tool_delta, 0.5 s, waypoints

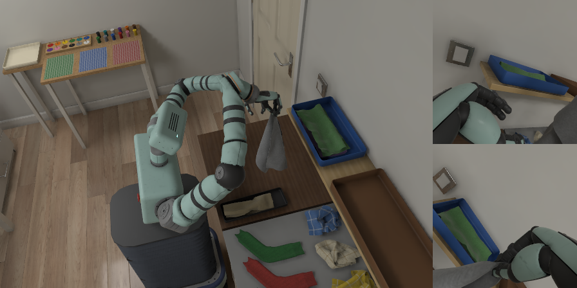R 126 905 889, 30 94 -14, 94 -27 22, 0, tips 12 35 105, 18 39 105, 3 38 105. L 76 1094 1085, 21 38 -90, -97 1 -22, 33, tips 13 -17 104, 18 -62 105, 4 -62 105. Base. Camera 2262, -7 76 64, 100 9 0

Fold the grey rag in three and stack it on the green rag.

R500500500500500500501t503524489i497486493m501493496 L500500500500500500499t500500500i500500500m500499500 B500500500
